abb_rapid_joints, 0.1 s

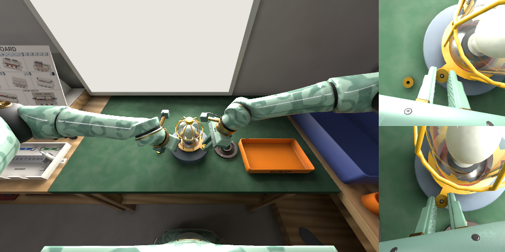R joints 108 32 -124 108 -89 43 -41, 449 -70 70, -1 43 -90, 100 6 1, 19. L joints 90 34 -103 121 -153 81 47, 459 73 70, 39 -19 -90, -44 -90 0, 19. Torso joints 294. Base. Head 0 49. Camera 162 0 526, 66 0 -75, 0 -100 0
T_ROB_R: MoveAbsJ [108.5,32.5,-123.7,107.8,-88.9,43.1,-40.7], vmax, fine, tool0;
T_ROB_R: g_MoveTo 19.1;
T_ROB_L: MoveAbsJ [90.3,34.0,-103.3,120.9,-153.3,80.7,47.3], vmax, fine, tool0;
T_ROB_L: g_MoveTo 18.9;
Set_torso [293.6];
Set_base [0.0,0.0,0.0];
Set_head [-0.1,48.8];

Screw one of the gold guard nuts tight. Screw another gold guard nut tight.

T_ROB_R: MoveAbsJ [108.8,34.0,-124.2,114.6,-109.3,40.7,-3.6], vmax, fine, tool0;
T_ROB_R: g_MoveTo 0.0;
T_ROB_L: MoveAbsJ [91.5,38.0,-104.0,119.2,-141.7,67.9,27.1], vmax, fine, tool0;
T_ROB_L: g_MoveTo 0.0;
